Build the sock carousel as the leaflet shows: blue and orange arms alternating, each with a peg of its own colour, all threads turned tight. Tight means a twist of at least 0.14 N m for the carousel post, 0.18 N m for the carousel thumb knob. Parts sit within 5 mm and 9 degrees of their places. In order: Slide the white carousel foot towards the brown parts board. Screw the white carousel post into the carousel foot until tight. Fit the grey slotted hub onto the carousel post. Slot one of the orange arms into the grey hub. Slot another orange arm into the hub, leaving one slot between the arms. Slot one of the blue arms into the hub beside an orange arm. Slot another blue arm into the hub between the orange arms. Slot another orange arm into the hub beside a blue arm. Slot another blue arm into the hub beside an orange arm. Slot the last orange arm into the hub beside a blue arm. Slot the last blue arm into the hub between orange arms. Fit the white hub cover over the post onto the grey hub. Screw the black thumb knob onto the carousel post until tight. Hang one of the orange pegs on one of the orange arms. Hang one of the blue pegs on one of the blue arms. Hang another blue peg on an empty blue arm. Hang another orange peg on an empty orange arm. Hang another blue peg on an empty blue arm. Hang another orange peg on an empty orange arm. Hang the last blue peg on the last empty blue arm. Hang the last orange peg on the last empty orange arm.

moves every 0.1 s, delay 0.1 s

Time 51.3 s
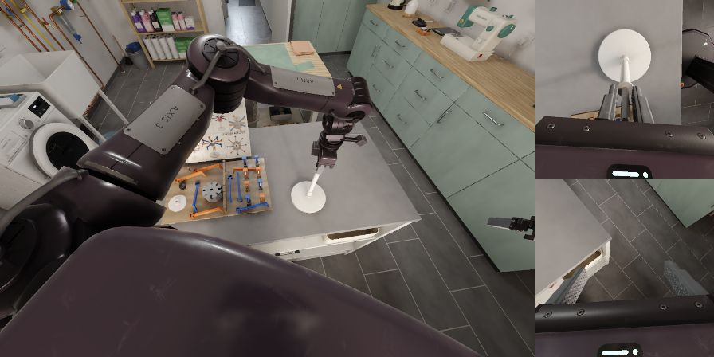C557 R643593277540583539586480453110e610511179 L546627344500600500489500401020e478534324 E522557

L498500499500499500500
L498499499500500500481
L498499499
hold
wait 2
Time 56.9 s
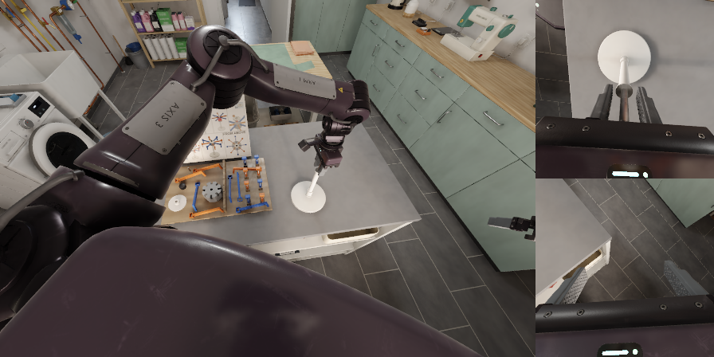C557 R643593277540583539586480453110e610511179 L546628344500600500472500596034e478532324 E522557

L498500500500448500500e502506500
L498500499500448500500e505501498
L499500498500448500500e505502498
L499500498500448500500e504500498
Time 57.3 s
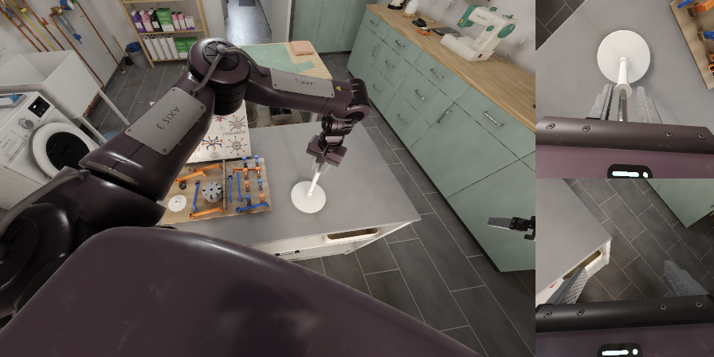C557 R643593277540583539586480453110e610511179 L546629344500600500411500546034e478535325 E522557

L498500499501449500500
L498500499501449500500e503502499
L498500499500448500500e505501498
L499499499500448500500e505501498
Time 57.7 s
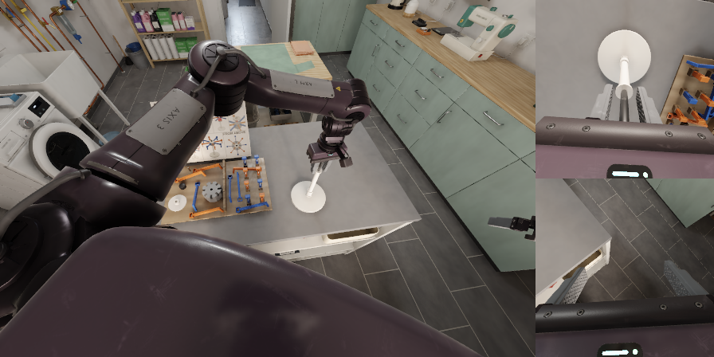C557 R643593277540583539586480453110e610511179 L546629344500600500405500469034e478536325 E522557

L499500499500448500500e502500499
L498500499500448500500e502500499
L498500499500448500500e503504499
L498500500500448500500e503503499
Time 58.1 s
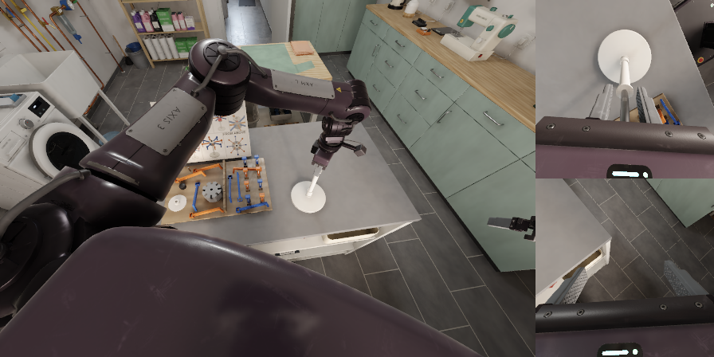C557 R643593277540583539586480453110e610511179 L546629344500600500465500406034e478536325 E522557

L498500499500448500500e503502499
L498500499500448500500e503503499
L498500499500448500500e503503499
L498500500501452500500e503503499
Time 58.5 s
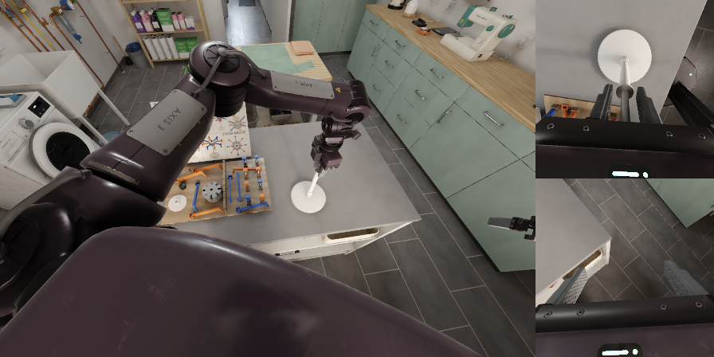C557 R643593277540583539586480453110e610511179 L546630344500600499543500410034e478536325 E522557

L498500499501470500500
L498500499500490500500
hold
L499499499500500500480
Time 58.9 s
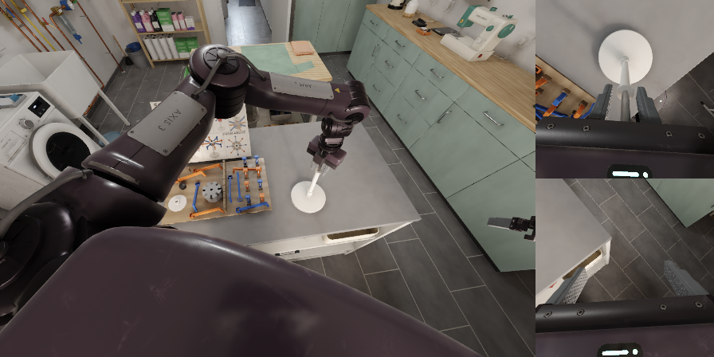C557 R643593277540583539586480453110e610511179 L546630344500600500572500431034e478537325 E522557

hold
hold
hold
hold
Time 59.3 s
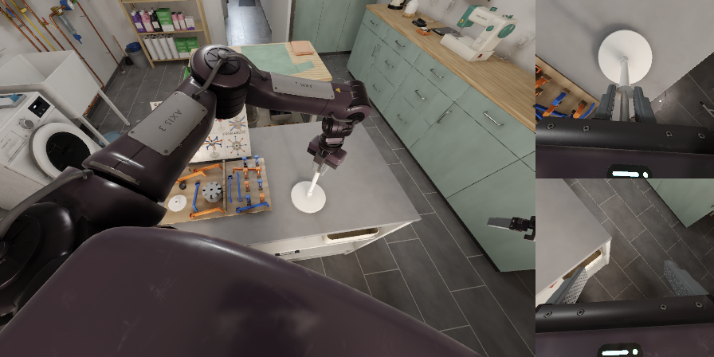C557 R643593277540583539586480453110e610511179 L546630344500600500572500431024e478537325 E522557

hold
L498499499500504500500
L498499499500523500500
L498499499500543500500e506489496
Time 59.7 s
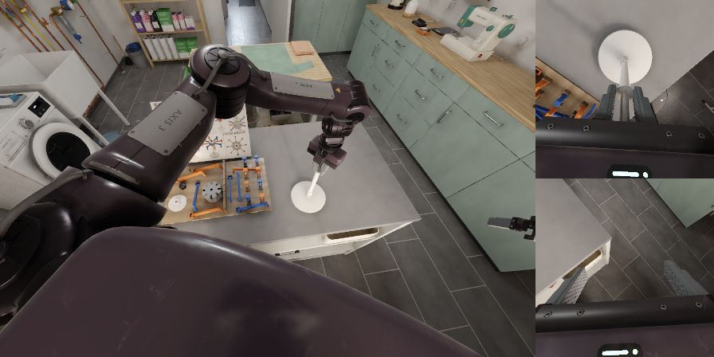C557 R643593277540583539586480453110e610511179 L546630344500600500567500426024e478537325 E522557

L498499499500551500500
L498499499500552500500
L498499499500553500500e507486494
L498499499500553500500
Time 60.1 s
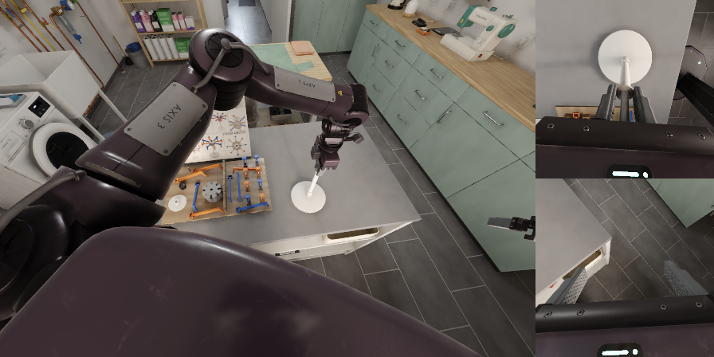C557 R643593277540583539586480453110e610511179 L546630344500600500486500401024e480530323 E522557

L498499499500552500500
L498499499500553500500
L498499499500553500500e507494495
L498499499500552501500e505499497
